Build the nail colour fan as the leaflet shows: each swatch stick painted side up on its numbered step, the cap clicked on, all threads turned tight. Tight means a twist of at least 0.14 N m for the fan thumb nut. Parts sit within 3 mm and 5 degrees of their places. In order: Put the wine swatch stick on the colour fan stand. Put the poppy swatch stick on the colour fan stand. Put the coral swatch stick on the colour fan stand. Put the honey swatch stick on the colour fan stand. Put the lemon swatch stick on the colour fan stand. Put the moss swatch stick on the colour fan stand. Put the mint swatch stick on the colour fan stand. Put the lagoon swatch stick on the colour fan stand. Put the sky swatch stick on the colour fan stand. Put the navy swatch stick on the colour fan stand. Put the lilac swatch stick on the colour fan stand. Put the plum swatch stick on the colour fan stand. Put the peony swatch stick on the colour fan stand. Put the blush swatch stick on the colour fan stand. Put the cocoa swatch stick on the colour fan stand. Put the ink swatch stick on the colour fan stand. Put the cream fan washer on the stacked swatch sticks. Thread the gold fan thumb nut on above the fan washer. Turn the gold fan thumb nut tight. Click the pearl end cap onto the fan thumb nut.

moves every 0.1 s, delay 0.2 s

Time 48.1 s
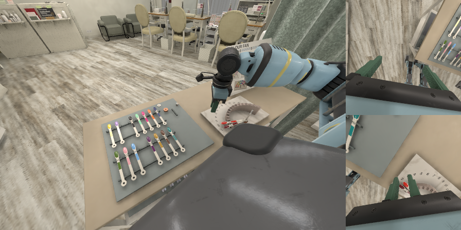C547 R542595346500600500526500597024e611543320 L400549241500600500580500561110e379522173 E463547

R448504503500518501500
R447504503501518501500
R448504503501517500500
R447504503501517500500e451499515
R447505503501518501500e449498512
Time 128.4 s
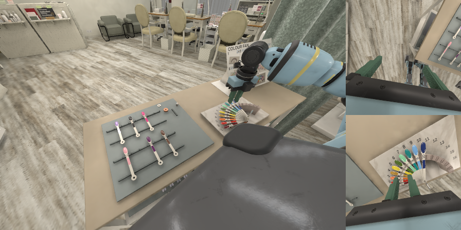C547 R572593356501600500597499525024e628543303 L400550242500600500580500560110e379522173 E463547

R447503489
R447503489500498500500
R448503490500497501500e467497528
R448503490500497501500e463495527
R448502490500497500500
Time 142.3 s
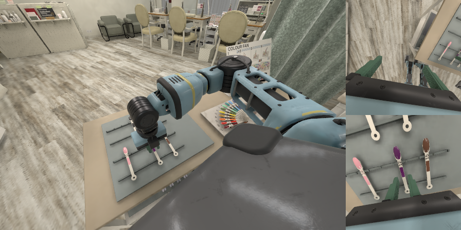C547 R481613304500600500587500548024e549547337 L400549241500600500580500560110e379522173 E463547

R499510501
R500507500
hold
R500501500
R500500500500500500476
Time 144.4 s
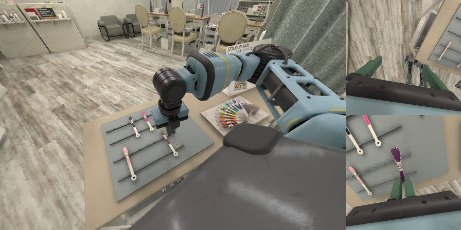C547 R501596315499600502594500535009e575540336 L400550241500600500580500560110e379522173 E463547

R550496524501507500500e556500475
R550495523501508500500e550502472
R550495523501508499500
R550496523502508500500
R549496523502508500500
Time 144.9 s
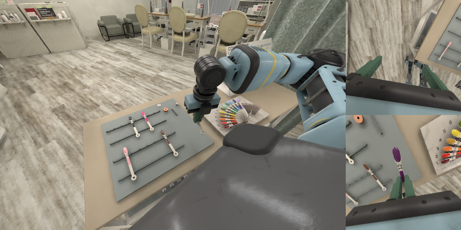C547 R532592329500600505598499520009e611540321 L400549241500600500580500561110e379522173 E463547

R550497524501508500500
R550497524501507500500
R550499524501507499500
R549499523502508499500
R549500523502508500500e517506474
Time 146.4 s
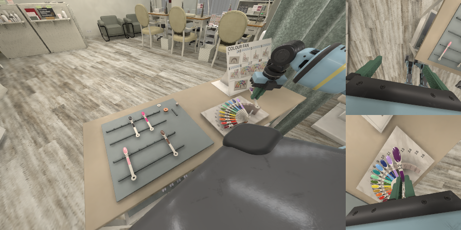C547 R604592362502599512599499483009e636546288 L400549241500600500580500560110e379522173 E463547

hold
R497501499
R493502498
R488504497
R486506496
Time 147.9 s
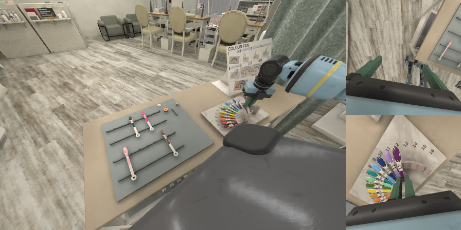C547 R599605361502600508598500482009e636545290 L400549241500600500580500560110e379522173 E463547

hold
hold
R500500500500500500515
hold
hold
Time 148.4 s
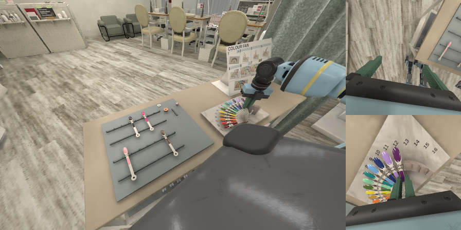C547 R599607361500600501598500483011e634545293 L400549241500600500580500560110e379522173 E463547

hold
R500499501
R500493501
R499484500e501502500
R494472499e499502502
R485464498500499500500e497500505
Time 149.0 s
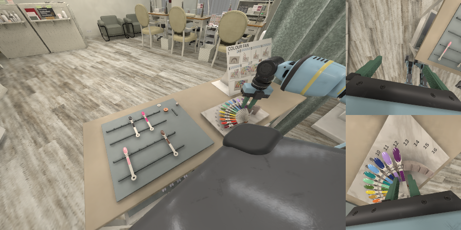C547 R599605361500600500598500483024e634545293 L400549241500600500580500561110e379522173 E463547

R468473496500496500500e493498513
R454488495499493500500
R447499494499492499500
R446503494500492500500
R446503493500492500500
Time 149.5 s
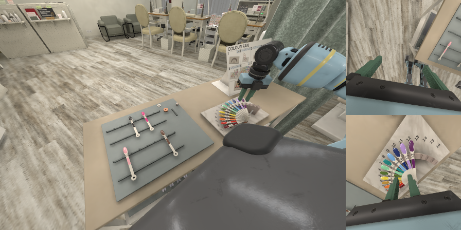C547 R583593359500600500599500490024e629544301 L400549241500600500580500560110e379522173 E463547

R446503493500492500500
R445503493500492501500
R445504493500492501500
R445504493500491500500e467495530
R446503494500492500500e462493529
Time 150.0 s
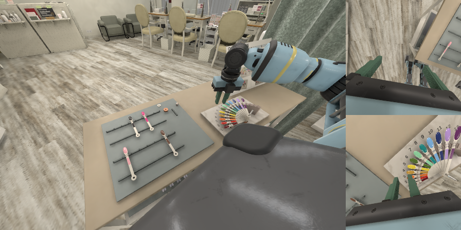C547 R553595356500600500600500505024e616542317 L400549241500600500580500560110e379522173 E463547

R445502494500492501500e459495527
R446504494500492500500e459497524
R446504494500492500500e456497522
R445503493500492501500e454497519
R446503493500492501500
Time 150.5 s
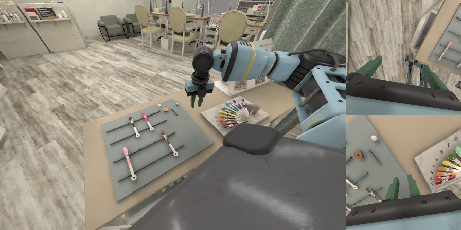C547 R523597352501600500598499521024e593540331 L400549242500600500580500561110e379522173 E463547

R446503494500492500500
R445504493500492500500
R446505493501492501500e450499506
R446508493501492501500
R448512494500492500500
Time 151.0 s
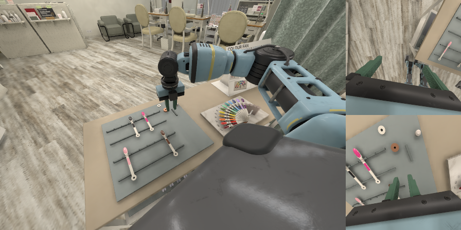C547 R493599349501600499594499535024e565540338 L400550242500600500580500560110e379522173 E463547

R454521495500492500500
R463527496500493501500
R478525497500496501500
R492519499
R499510501
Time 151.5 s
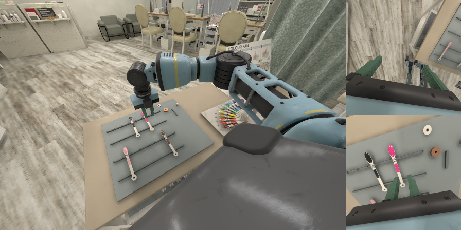C547 R468609346501600499588500548024e543546336 L400550242500600500580500561110e379522173 E463547

hold
hold
R500500500
R500501500
R500505501
R499510502
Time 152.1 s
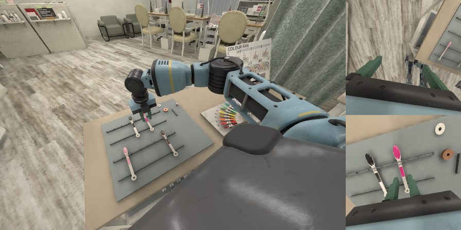C547 R467613346500600500588500548024e543548336 L400550242500600500580500560110e379522173 E463547

R499512502e498502499
R499510501
R500506500
R500504500
R500502500
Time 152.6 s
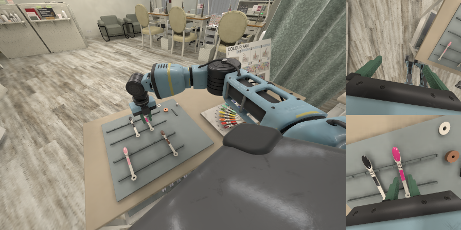C547 R467618347500600500588500548024e541550336 L400550242500600500580500560110e379522173 E463547

hold
R500500500500499500476
hold
hold
hold
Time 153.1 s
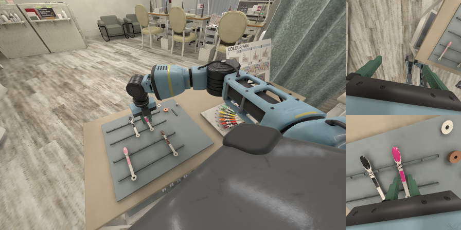C547 R467619347500600500587500549014e541550335 L400550242500600500580500561110e379522173 E463547

hold
hold
R500493500
R501484500500501500500
R506472501501503500500
R513463502501505500500
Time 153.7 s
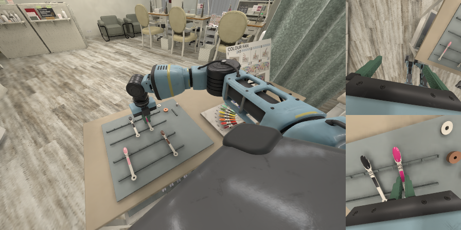C547 R467616347500600500587500549009e542548336 L400550242500600500580500561110e379522173 E463547

R525462503501507500500
R537468504501508500500e536482505
R546477505501509500500e545485503
R550485506501509499500e548491500
R551490506501509500500e548495497
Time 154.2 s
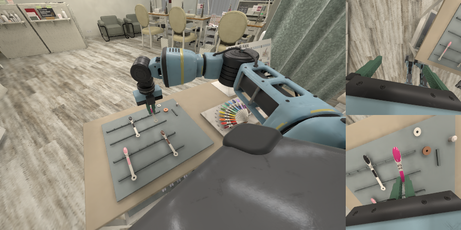C547 R480598348500600502592499538009e559539338 L400549241500600500580500560110e379522173 E463547

R552495505501509500500
R553496506501509500500
R552496506501509499500
R552496506501509499500
R552496505501509500500
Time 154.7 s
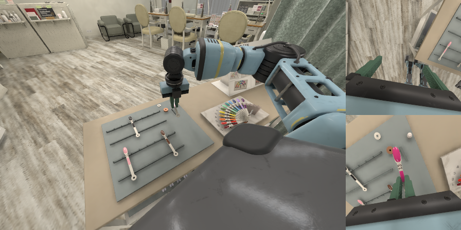C547 R509594351500600504598499521009e586539333 L400549241500600500580500560110e379522173 E463547

R552496505501509500500
R552495506501509500500
R552496506501509500500
R552497506501509499500
R553497506501509499500
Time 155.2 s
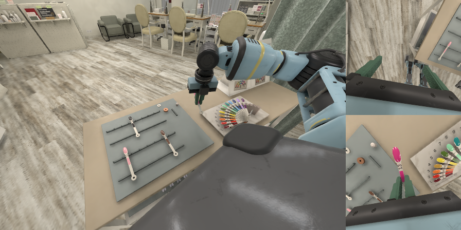C547 R537592354501600507600499504009e610541321 L400549241500600500580500560110e379522173 E463547

R552498505501509500500
R552499505501509500500
R553500506501510500500
R553501506501509500500e522508470 Le500500501
R553501506502509499500e519510471
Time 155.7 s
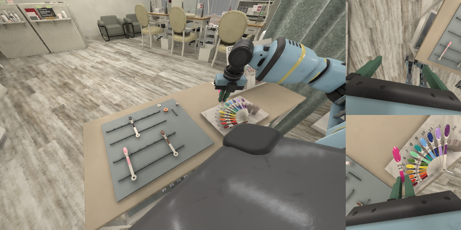C547 R563591356502600508599499489009e624543308 L400549241500600500580500560110e379522173 E463547

R552501506502509500500
R551502505501509500500
R549502505501509500500
R545502505501508499500
R533501504501505499500e505504487
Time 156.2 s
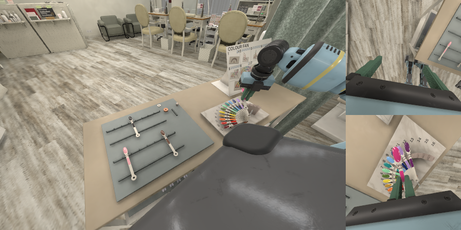C547 R592591360503599510596500472009e634546292 L400549241500600500580500561110e379522173 E463547

R520500502
R509500501
hold
hold
R500500500
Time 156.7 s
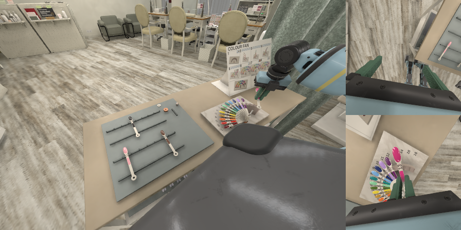C547 R607592361505599511593500464009e637548286 L400549241500600500580500561110e379522173 E463547

R500500500
R497501500
R492502499
R488504498
R486506498
R491507498
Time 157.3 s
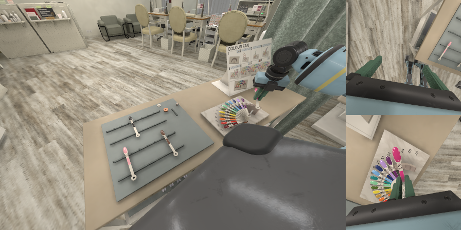C547 R604593361505599511594499465009e637547287 L400549241500600500580500560110e379522173 E463547

R496507499
R500509499
R501512500
R501517500500501500500
R501521500
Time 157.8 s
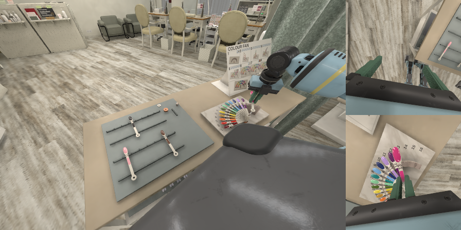C547 R602597360505599511593500465009e637547287 L400549241500600500580500560110e379522173 E463547

R500519500497500501500e498503502
R500514500494500502500
R500510501493500503500
R501508501494500502500
R501505501497500501500
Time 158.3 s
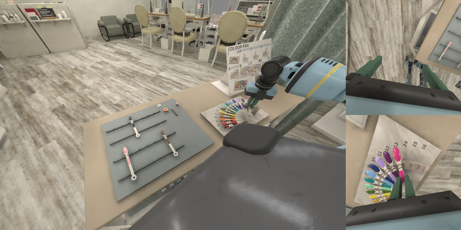C547 R602606360501600503593500464009e635547290 L400550242500600500580500560110e379522173 E463547

hold
hold
R500501501500500500500
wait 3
R501501501500500500515
hold
R500500500
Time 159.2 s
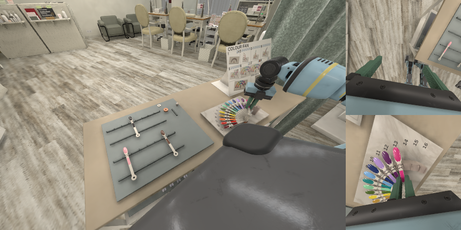C547 R602606360501600501593500463009e635547291 L400550242500600500580500561110e379522173 E463547

hold
hold
R500494500499500500500
R500487500
R494475498500499500500
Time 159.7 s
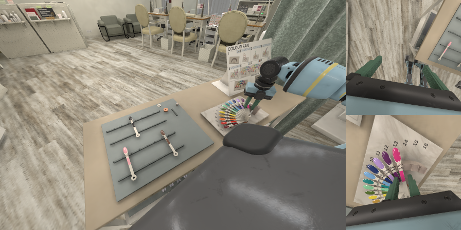C547 R602606360501600501593500463024e635547291 L400549241500600500580500560110e379522173 E463547

R486465493500498500500
R472472486500496500500
R458487480500493500500
R451498477499491500500e493501510
R450502476499491500500
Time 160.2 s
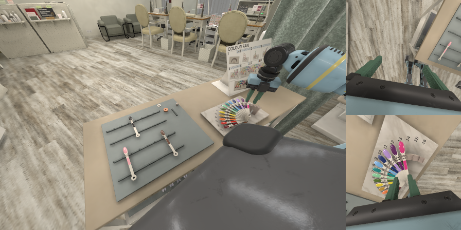C547 R596594357500600501594500466024e635546292 L400549242500600500580500560110e379522173 E463547

R450503476500492500500
R450503475500492500500
R449503476500491501500
R449503476499491501500
R450503476499491500500
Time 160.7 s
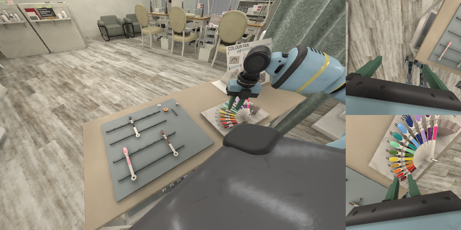C547 R565594343501600500599499484024e628544303 L400549241500600500580500561110e379522173 E463547

R449503476500491500500
R449503476500491501500e466492533 Le500500500
R450503476500491501500e461490533
R450502477500492501500
R450503476500492500500
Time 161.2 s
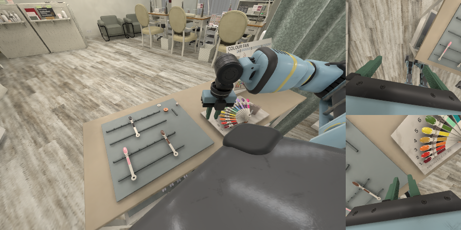C547 R540595331501600500600499499024e615542317 L400549241500600500580500560110e379522173 E463547

R449503476500491500500
R450503476500491501500e444494523
R449503476500491501500e442495519
R449502476500491501500e439496514
R449503476499491500500e438497509
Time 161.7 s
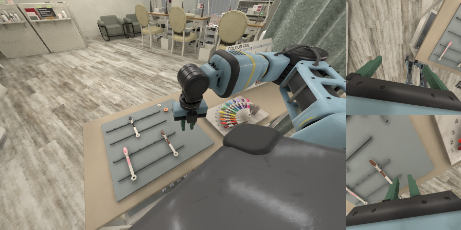C547 R510597316501600500599499517024e581538335 L400549241500600500580500561110e379522173 E463547

R450503477500492500500e439499504
R450504476500491501500e440500499
R450503476500491501500
R449505476500491501500
R451511477500492500500
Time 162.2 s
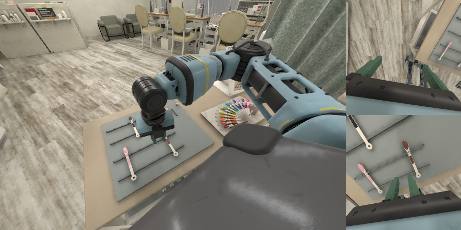C547 R482599303501600500594499533024e547537336 L400549241500600500580500560110e379522173 E463547

R456519479500492500500e452510485
R463526482500492501500e463513486
R476526488500494501500
R489521495
R497512500
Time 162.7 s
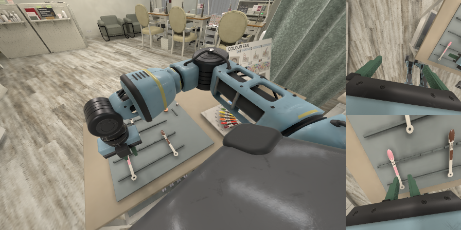C547 R460606293501600500589499546024e526541330 L400549242500600500580500561110e379522173 E463547

R500505501
R501501501
hold
hold
R500504500
